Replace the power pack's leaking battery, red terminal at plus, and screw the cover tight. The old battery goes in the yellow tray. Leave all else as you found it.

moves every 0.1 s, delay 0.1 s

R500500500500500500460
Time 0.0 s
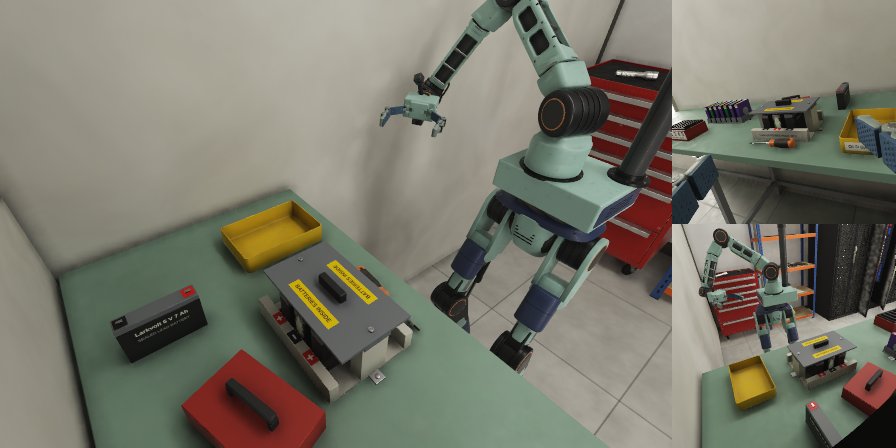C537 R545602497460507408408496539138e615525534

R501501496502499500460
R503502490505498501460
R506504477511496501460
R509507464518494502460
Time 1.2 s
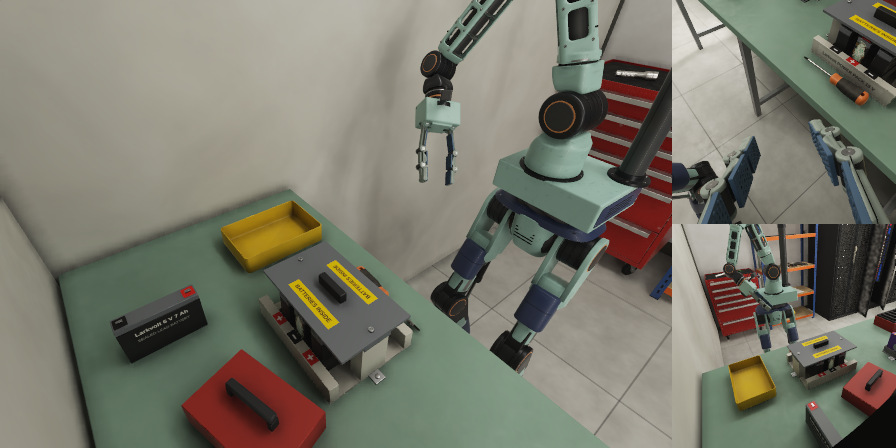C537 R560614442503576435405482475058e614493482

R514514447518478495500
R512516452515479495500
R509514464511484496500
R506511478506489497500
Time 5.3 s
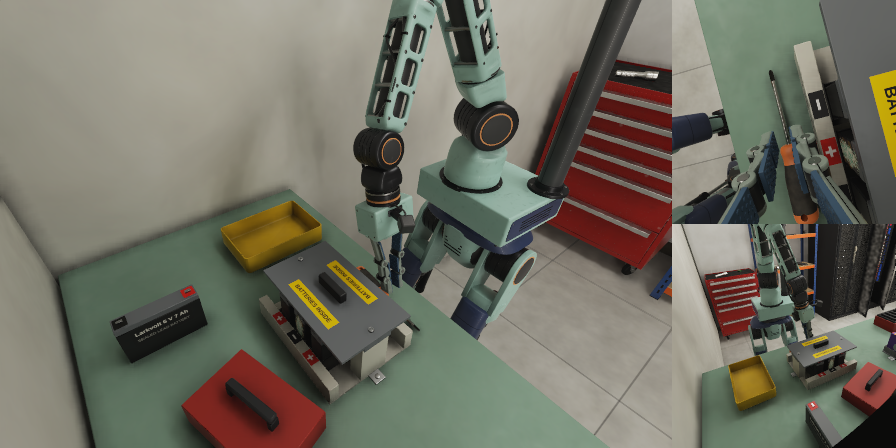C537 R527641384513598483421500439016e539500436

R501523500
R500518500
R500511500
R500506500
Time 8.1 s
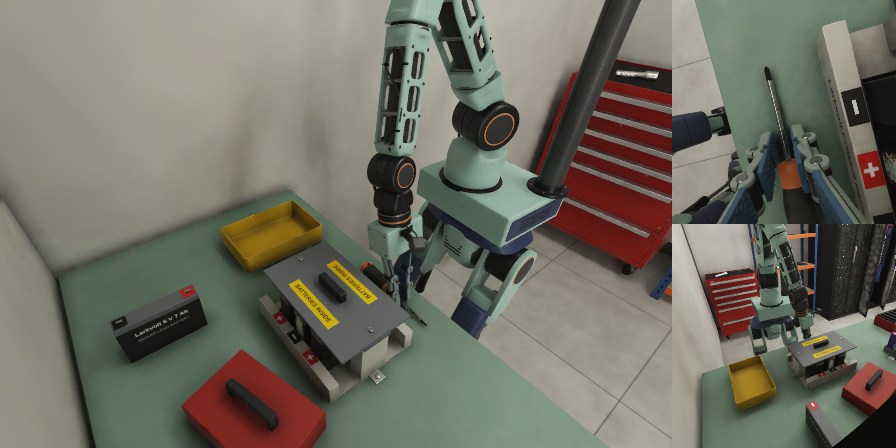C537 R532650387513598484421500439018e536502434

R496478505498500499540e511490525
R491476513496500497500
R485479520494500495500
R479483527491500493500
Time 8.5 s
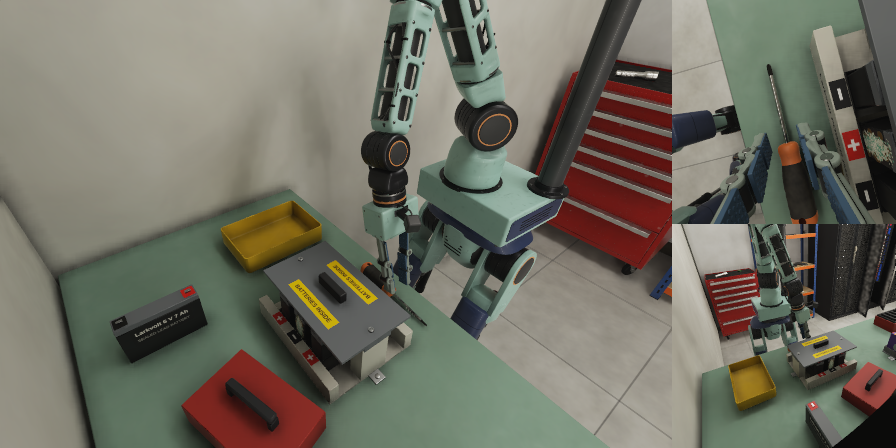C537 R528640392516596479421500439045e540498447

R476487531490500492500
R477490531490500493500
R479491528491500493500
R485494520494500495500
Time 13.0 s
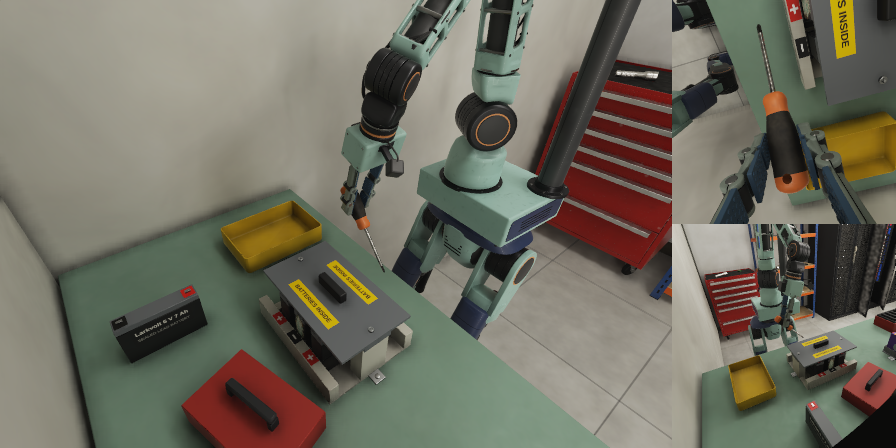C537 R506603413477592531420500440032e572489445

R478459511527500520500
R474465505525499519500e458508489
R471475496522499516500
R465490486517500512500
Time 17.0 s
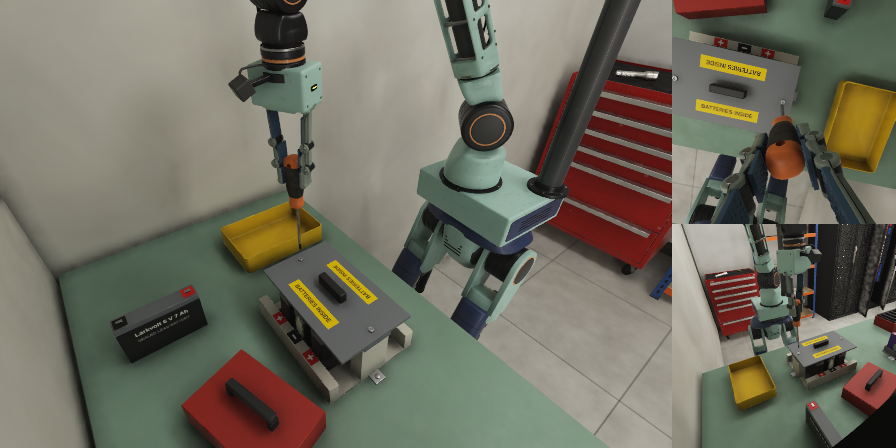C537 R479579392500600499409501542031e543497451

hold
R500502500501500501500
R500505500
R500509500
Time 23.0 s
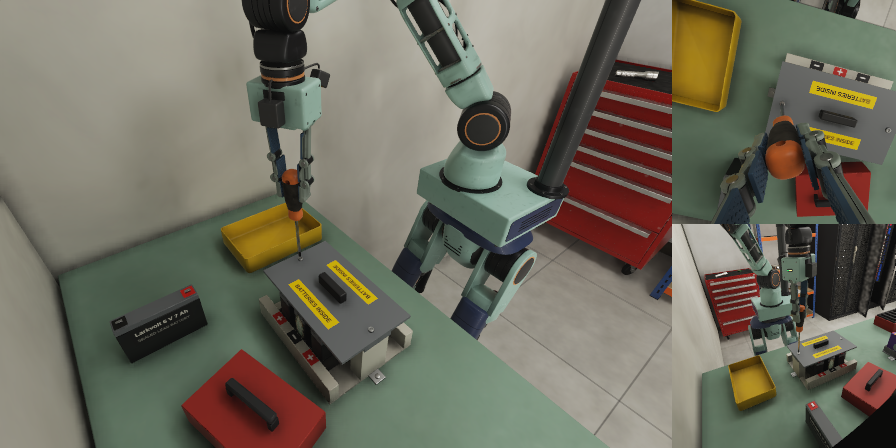C537 R479584390500600500582500442031e528506462

R497500501500560501500
R498500503501560501500
R499499503501560500500e514491488
R498499503500561500500
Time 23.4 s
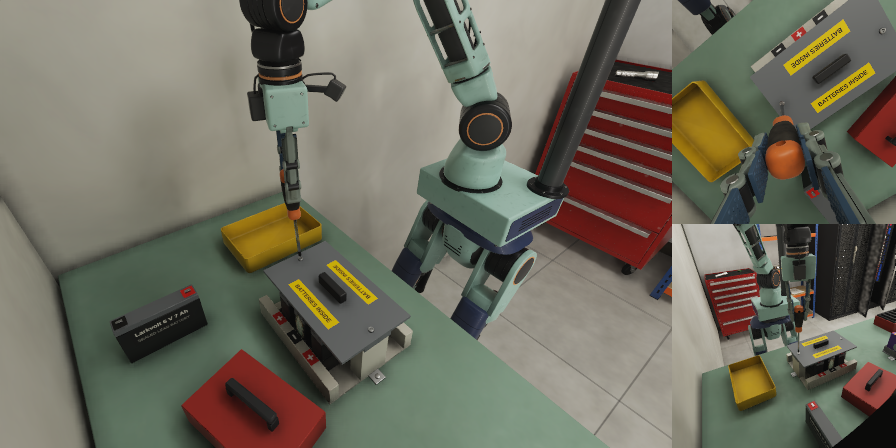C537 R478584390500600500505500400031e535501456

R499500504500560501500
R501500504501560501500e513493490
R502499503501559500500e510495492
R501500503500559500500
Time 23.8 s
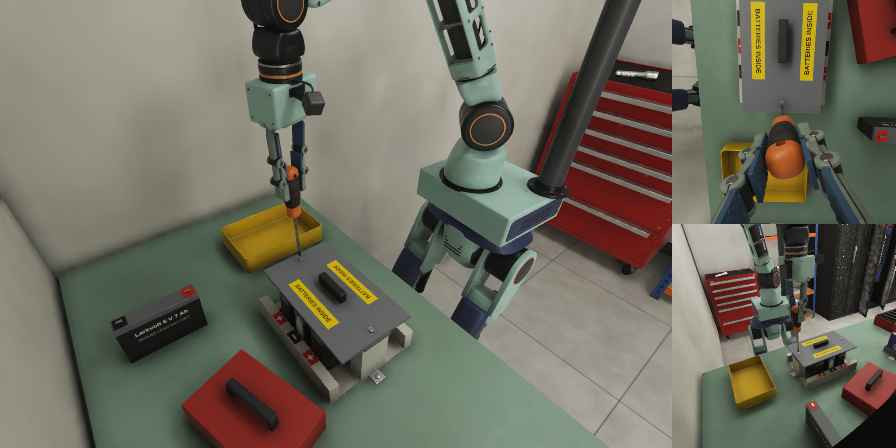C537 R478584392500600500426500433031e540498451

R502500502500560501500
R504499502501559501500
R504499501501560500500e507497494
R503500501500557500500e505498496
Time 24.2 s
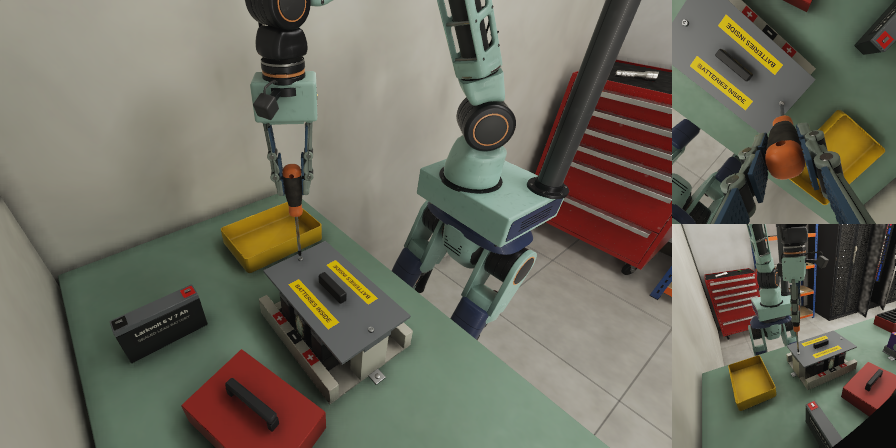C537 R479584392500600500401500516031e545496447

R501503501500536500500
R501505500500512500500
R500505500
R500504500500500500500
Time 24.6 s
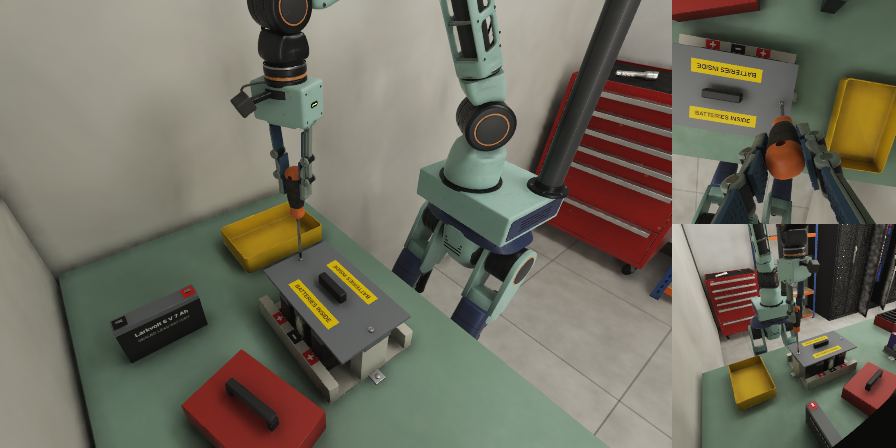C537 R479586393500600500411500546031e545496447

hold
hold
R498501500500477500500
R497501500500453500500
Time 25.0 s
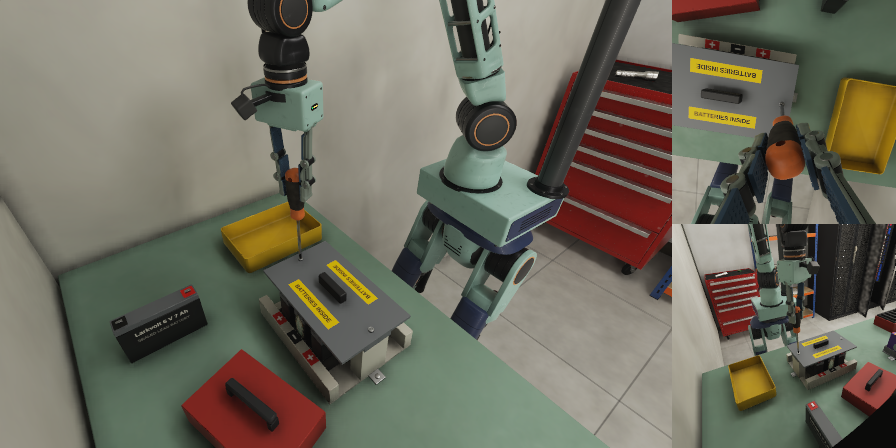C537 R479586393500600500406500535031e545496447

R496501500500444500500e491504508
R497501499500444500500e490504509
R497501499500443500500
R497501498500443500500
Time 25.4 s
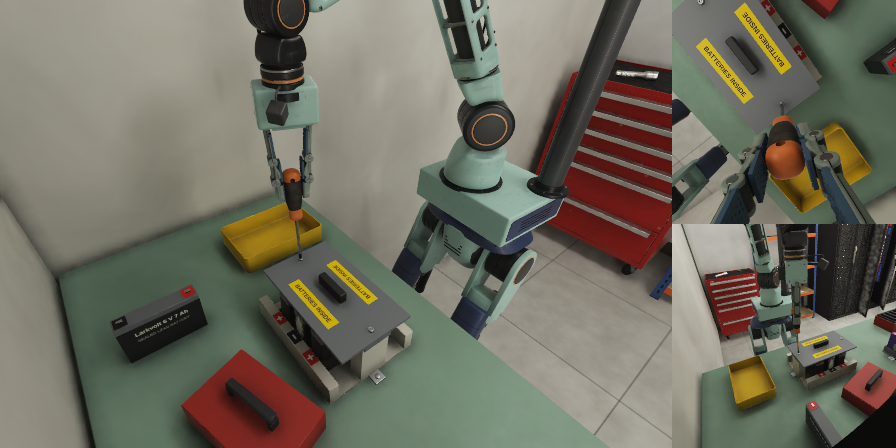C537 R478586392500600500412500453031e541497450

R498501498500444500500e488506510
R498501497500443500500
R499501498499443500500
R500501497499443500500e487508512
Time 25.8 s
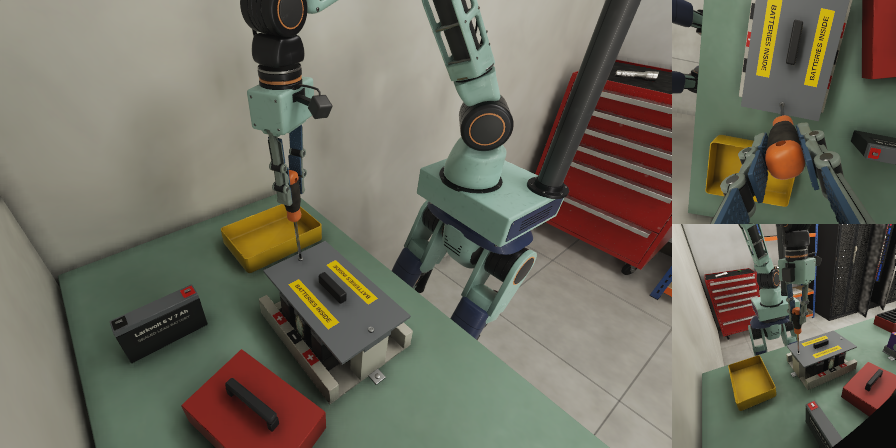C537 R477586391500600500476500403031e536500454

R501501497500443500500
R501501497500444500500
R501501498499444499500e485511514
R502501499499443499500
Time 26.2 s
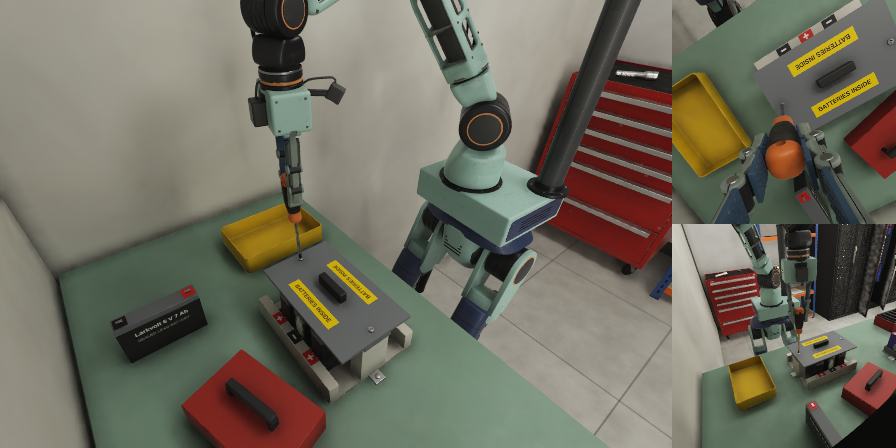C537 R478586390500600500556500417031e530504459

R502501499499442499500e483514516
R503501499499443500500
R503501500499444500500e482517515
R503501501499443500500
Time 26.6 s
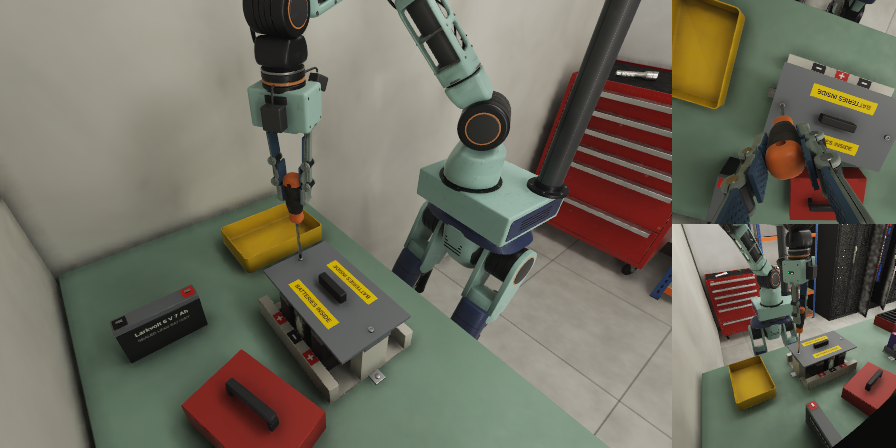C537 R479586389500600500599500487031e523510465

R502501501499443499500
R502501502500443499500e481521513
R502501502500443500500
R501501503499443499500
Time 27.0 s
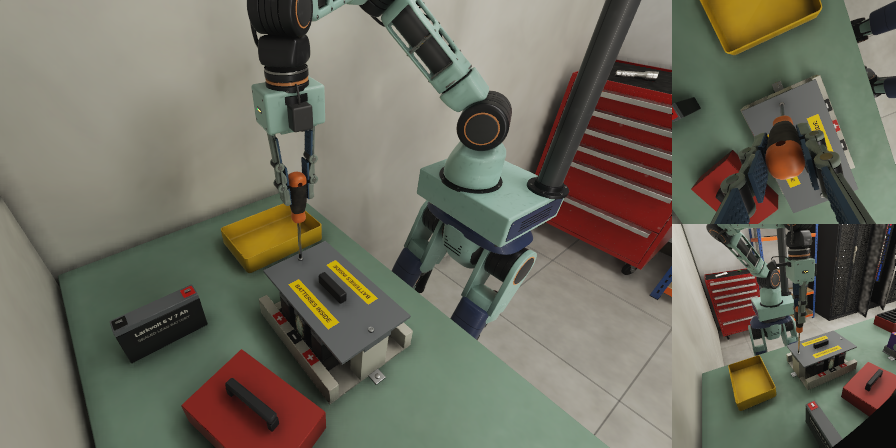C537 R481586390500600501575500566031e516518471

R500501503499443499500e482524510
R500501503499444499500
R500501503499444500500
R499501502500444500500e485523505
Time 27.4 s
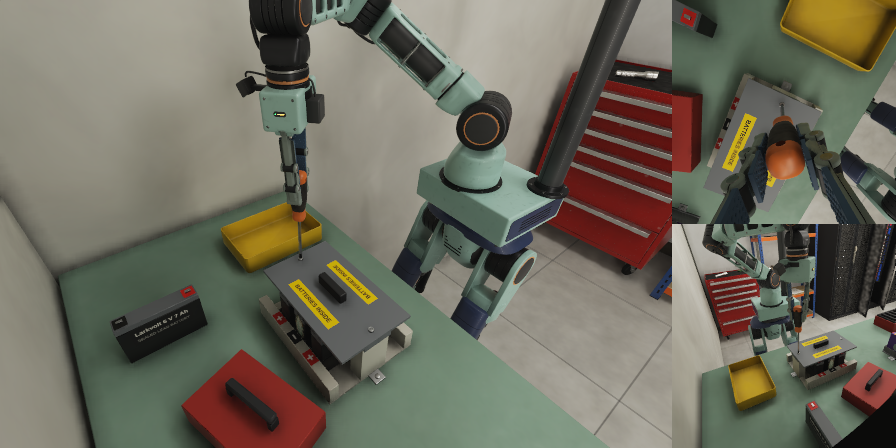C537 R481586392500600500501500600031e509527474

R498501502500443500500
R497502502500443499500
R497502502499443500500e487523501
R497502501499448500500
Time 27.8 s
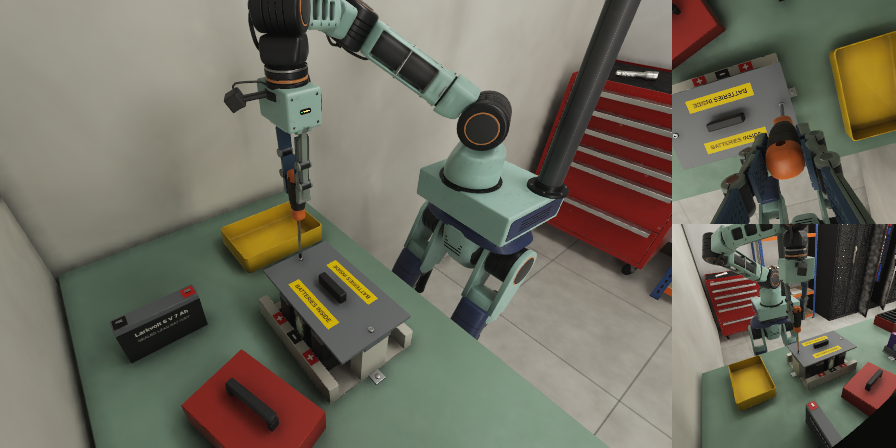C537 R480586393500600500425500566031e503537475

R498502500500467500500
R499502500500487500500
hold
hold
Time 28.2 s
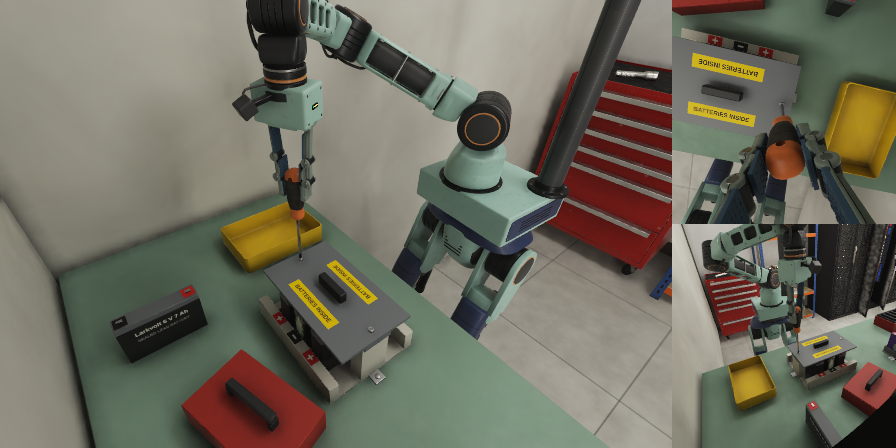C537 R479586393500600500409500541031e502540475

R500497499500504500500
R501494499500510500500
R502494499500529501500e506488499
R503497499501549501500e510482500
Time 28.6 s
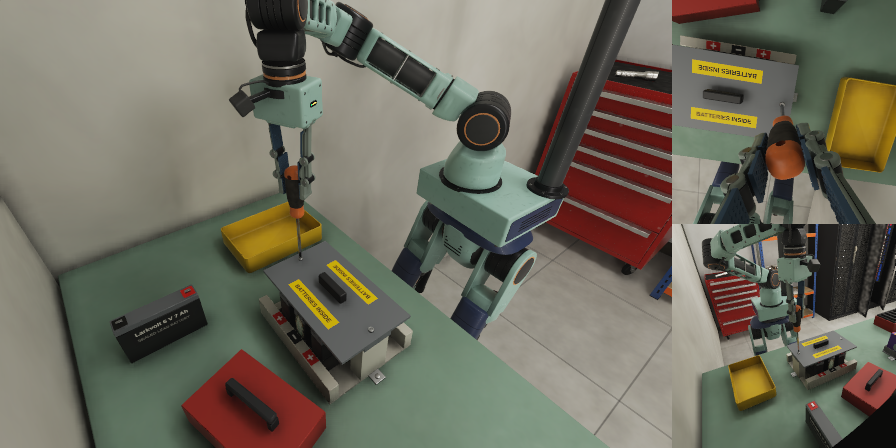C537 R479584392500600500420500559031e503537475

R503499499500558500500
R502499498500560500500e514477499
R502499497500561500500
R501500496500561501500
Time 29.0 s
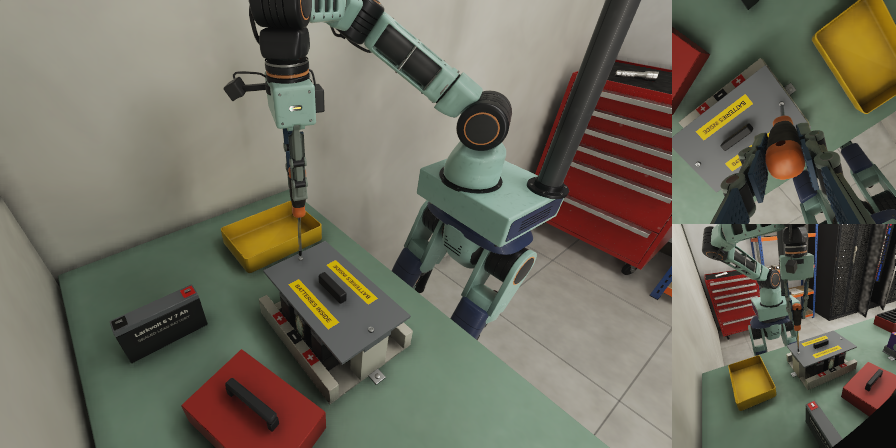C537 R480584392500600500494500600031e509528474

R500500497500561501500e516477494
R500499497500560500500
R498499497500560500500
R498499497500560500500e518479489
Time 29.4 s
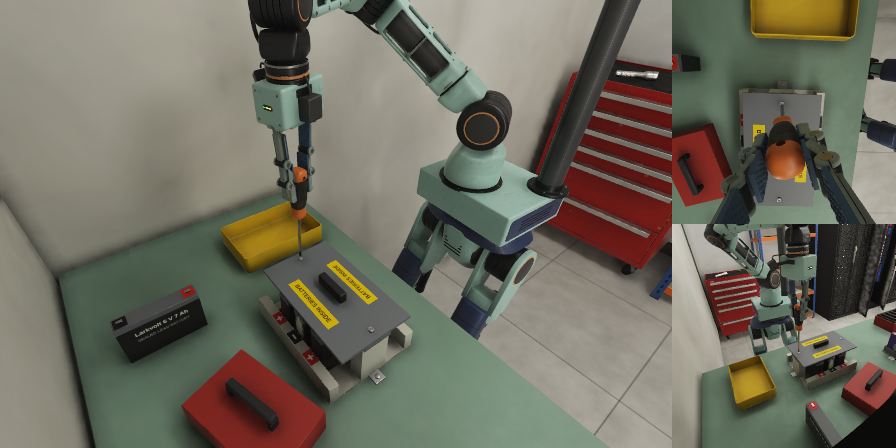C537 R480584390501600500575500567031e517517470

R498499498500560501500
R497499499501559501500e517481487
R497499499501561500500
R497500499500561500500
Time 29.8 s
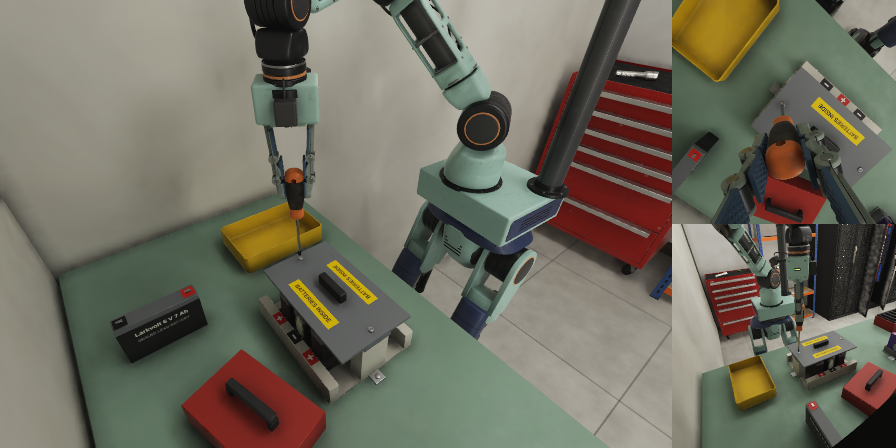C537 R479584389500600500599500483031e524509465

R497500500500561501500e518485487
R497499501500560501500
R497500502500560500500
R497499503501561500500e515489487
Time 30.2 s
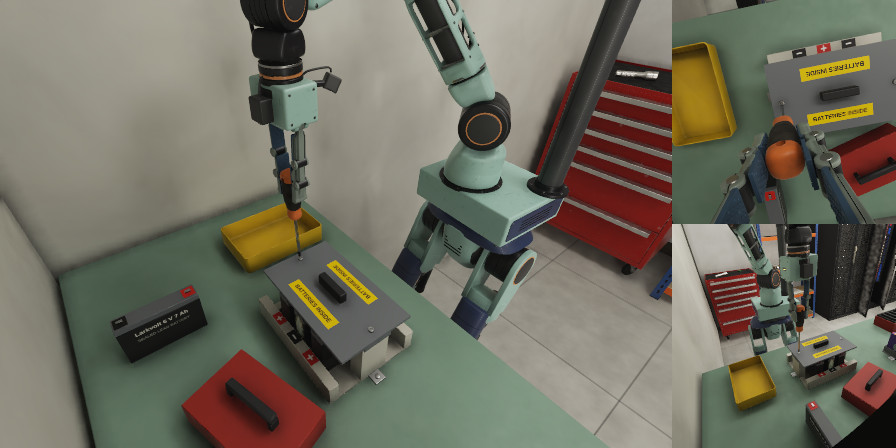C537 R478584390500600499548499412031e532503459

R498499503501559501500
R499500504501560501500
R501500503500560501500e513493490
R501500503500560500500
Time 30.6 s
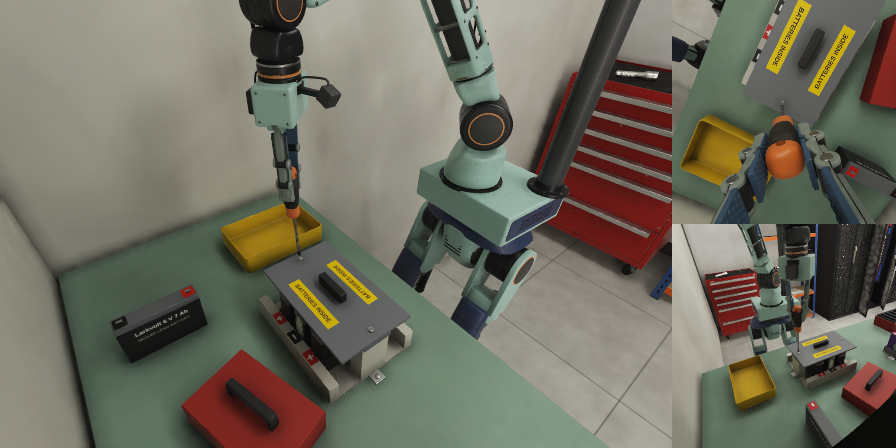C537 R477584391499600500462500408031e538499453

R501500504500560500500
R501499503500560500500
R503499502501560501500e510495492
R503499502501560501500
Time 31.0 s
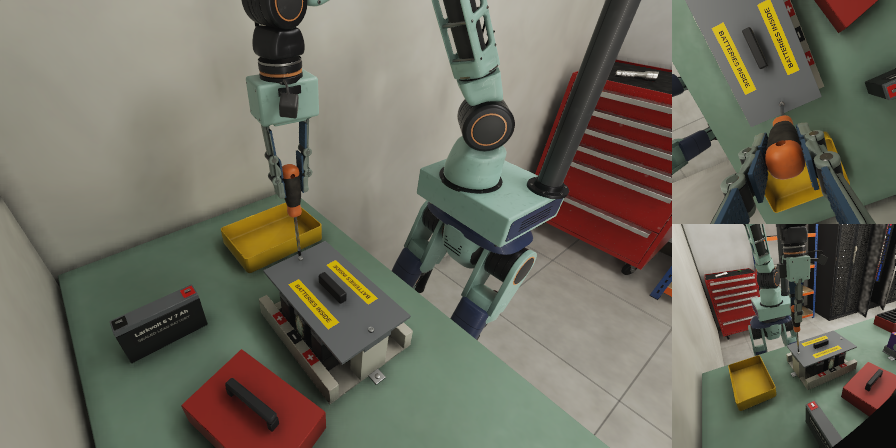C537 R478584392500600500404500472031e543497449

R503500502501560500500
R503500500500556500500
R502503500500535500500
R501505500
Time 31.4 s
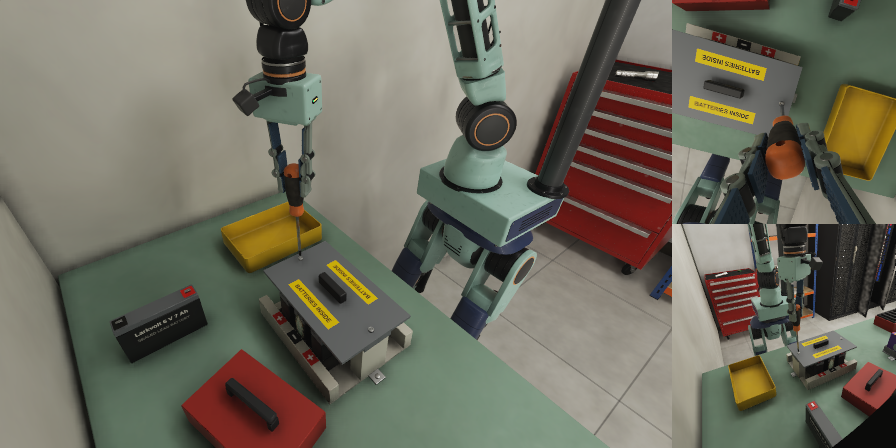C537 R479584393500600500411500545031e546495446

R500505500
R500504500500500500500
hold
hold
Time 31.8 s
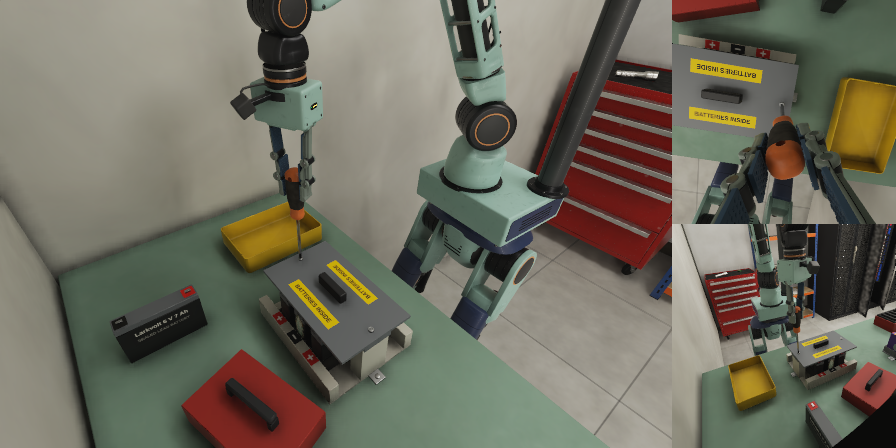C537 R479586393500600500412500547031e546496446

hold
R498501500500476500500e495502505
R497501500500453500500
R496501500500444500500
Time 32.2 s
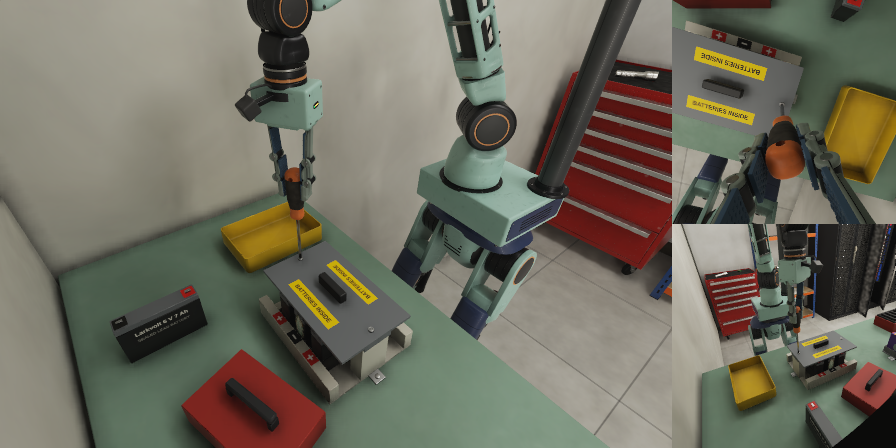C537 R479586392500600500401500515031e544496448

R497501499500443500500e490504509
R497501498500442500500
R497501499499443500500
R498501498499442500500
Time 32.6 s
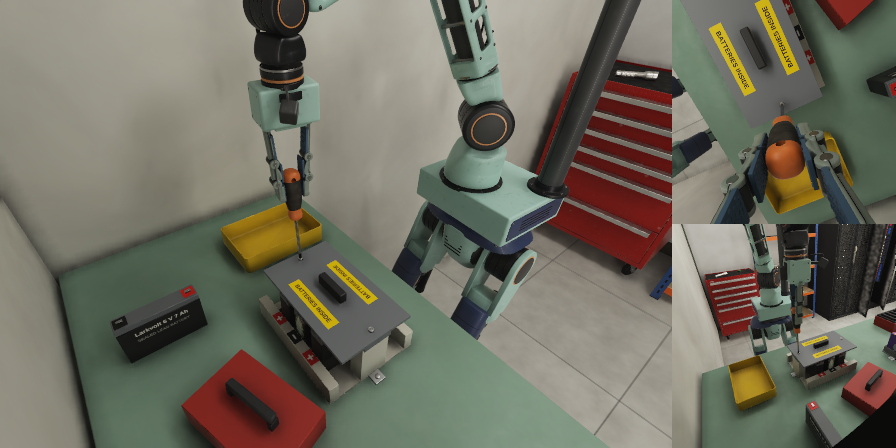C537 R478586392500600500423500437031e540498451

R498501497500442500500e487507511
R499501497500443500500
R499501498499443499500
R500501498499444500500e486509513
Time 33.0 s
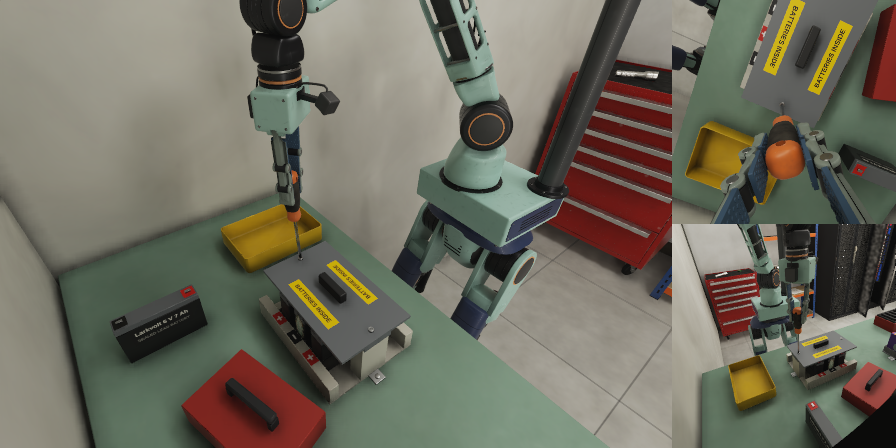C537 R477586391500600500497500400031e535501455

R501501497500443500500
R501501498500443500500
R502501498499444500500e484512515
R502501499499443500500
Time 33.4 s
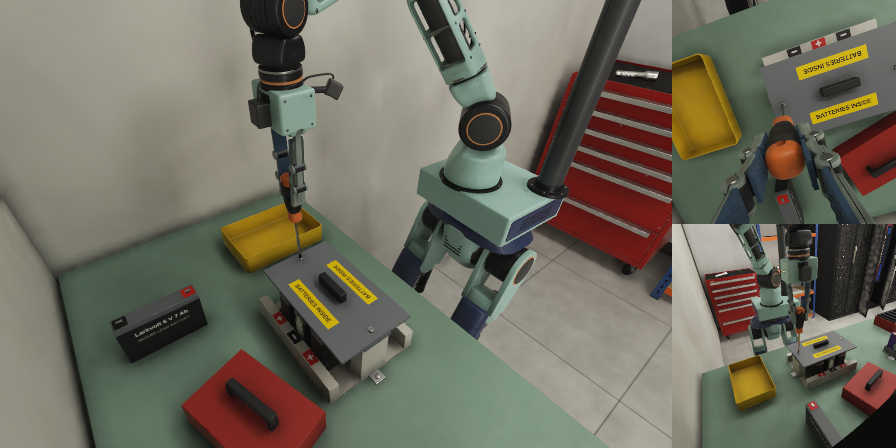C537 R479586389500600500572500431031e529505461

R502501500499442499500
R502501500499444499500e483517515
R503501500499443500500
R503501501499442500500e481520515
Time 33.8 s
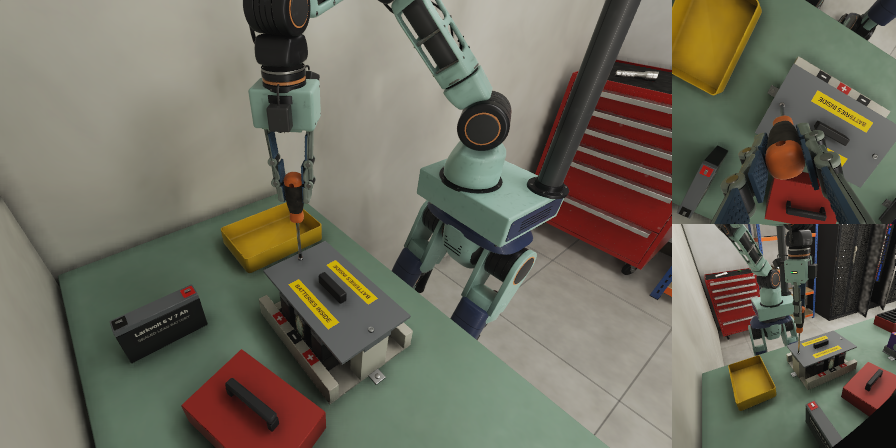C537 R480586389500600500600500509031e522512467

R502501502499444499500
R501501503499444499500
R501501503499444499500e482523512
R501501503499443500500
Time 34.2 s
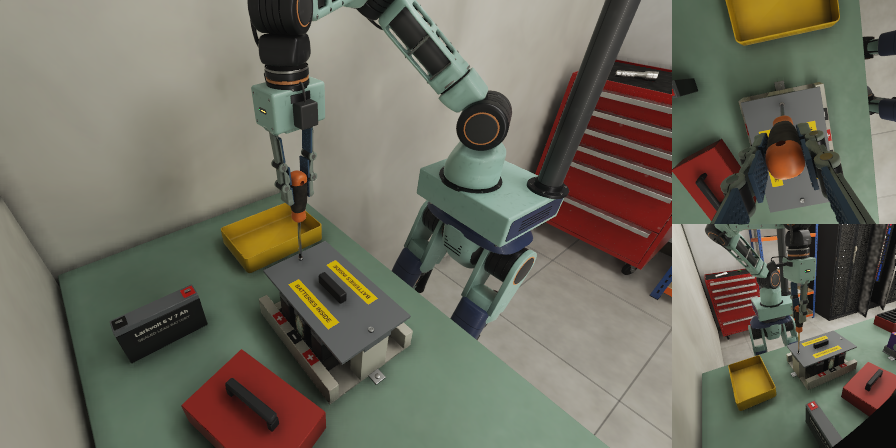C537 R481586391500600500560500580031e514520472

R500501503500443499500
R499501503500443499500e483525506
R499501503500444499500
R498501503499444499500
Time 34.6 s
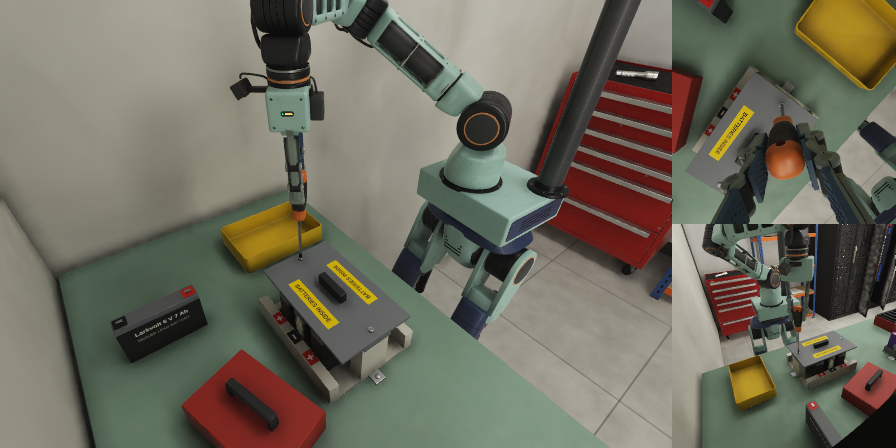C537 R480586392500600501479499598031e508530474

R498502502499444500500e486523502
R497502501500442500500
R497502500500447500500
R498502500500468500500e492514500
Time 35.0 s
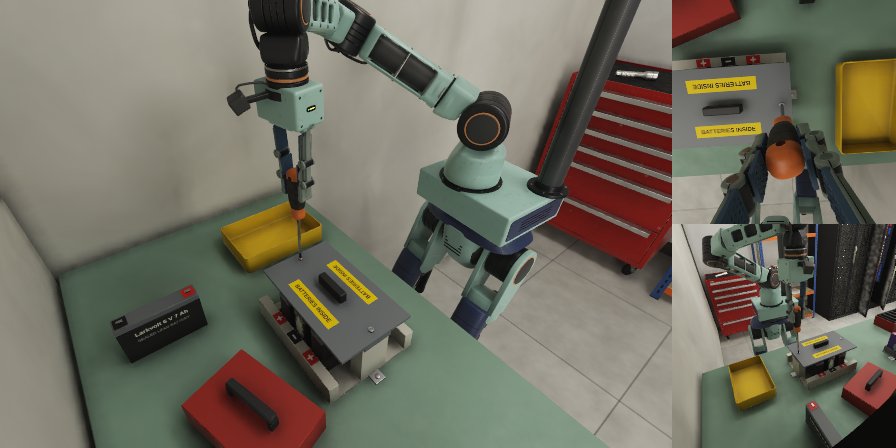C537 R479586393500600501414500551031e503538474

R499502500499488500500
hold
R499502500500500500500
hold
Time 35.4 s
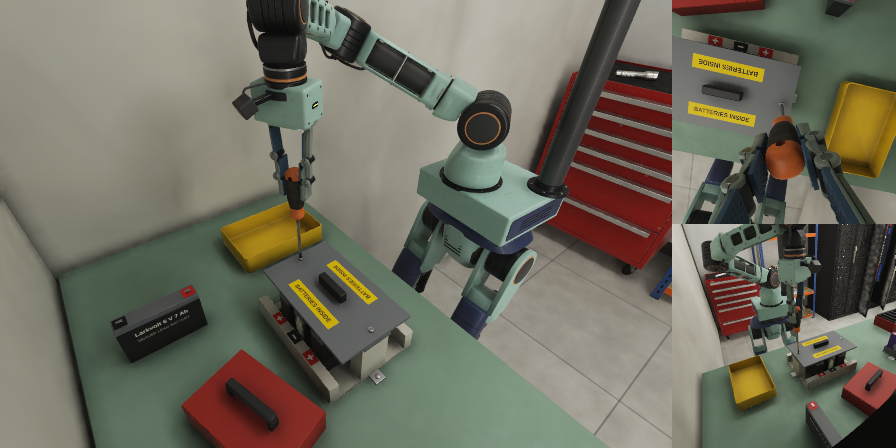C537 R479586393500600500409500541031e501540475

R500501499
R500497499500504500500
R501494499500510500500
R502494499500529501500
R503497499500549501500
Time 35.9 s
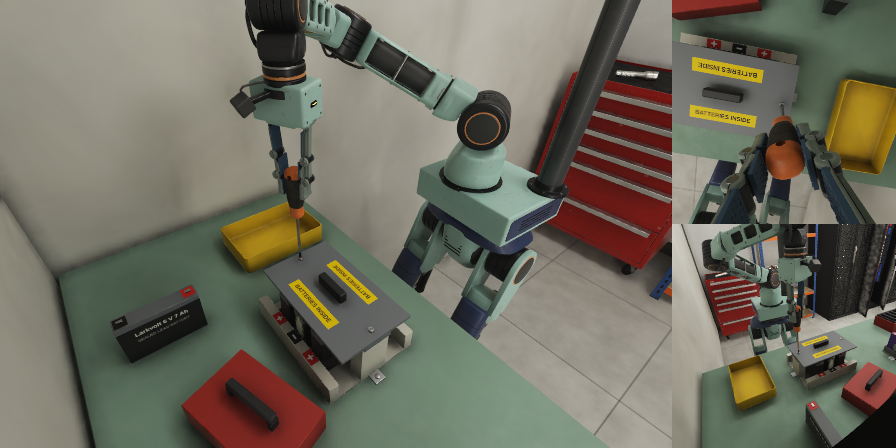C537 R479584392500600500415500552031e503537474

R503499499500558500500e522466500
R502499498500560500500
R501499498500560501500
R501499497500561501500
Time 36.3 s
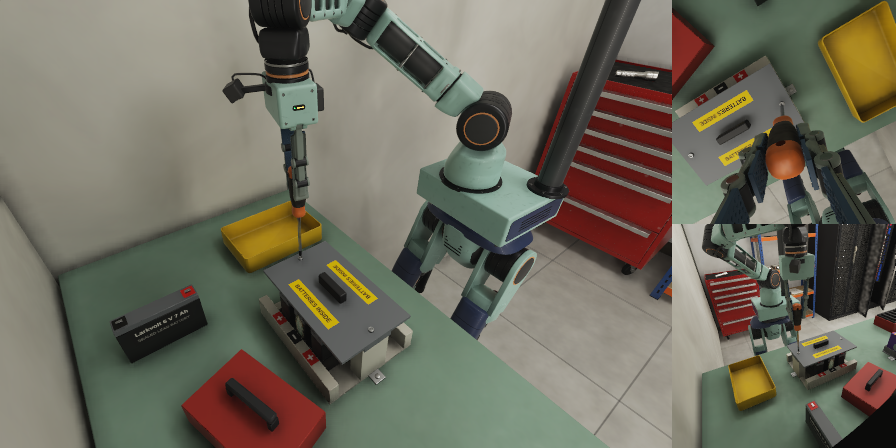C537 R480584392500600500483500599031e512523473

R500499497500560500500e517478492
R499499497500561500500
R499500497500559500500
R499500497501559500500e517481487
